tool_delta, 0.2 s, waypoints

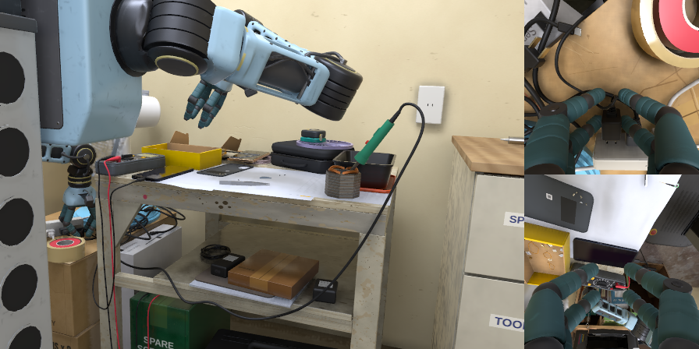R -144 79 1044, -46 89 6, -13 0 -99, 28, tips 19 -22 131, 19 22 131, -19 21 131, -19 -22 131. L -489 416 1207, -4 100 6, -80 0 -59, 14, tips 18 15 131, 19 -15 131, -19 -17 132, -19 17 132. Base. Camera 841, 1 19 98, 100 -3 0

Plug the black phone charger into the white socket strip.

R500500499500500501501t500500500i500500500m500500500r500500500 L497501500500500500499t500500500i500500500m500525489r500475489 B500500500
